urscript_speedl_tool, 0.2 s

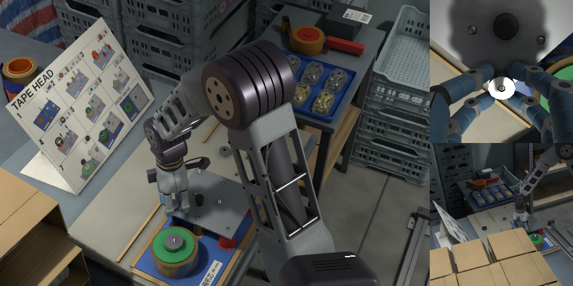R -103 1062 821, -1 100 0, 30 1 -95, 14, tips 18 -15 147, 18 15 147, -18 15 147, -18 -16 146. Base. Camera 1169, 0 72 69, 100 0 0

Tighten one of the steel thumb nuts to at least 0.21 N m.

speedl(in_tool([0.000, 0.000, 0.000, 0.00, 0.00, 0.24]), a=5)
rq_move(244)
set_thumb([0.000, 0.009, 0.000])
set_index([0.000, -0.008, 0.000])
set_middle([0.000, -0.008, 0.000])
set_ring([0.000, 0.005, 0.000])
set_base([0.000, 0.000, 0.00])
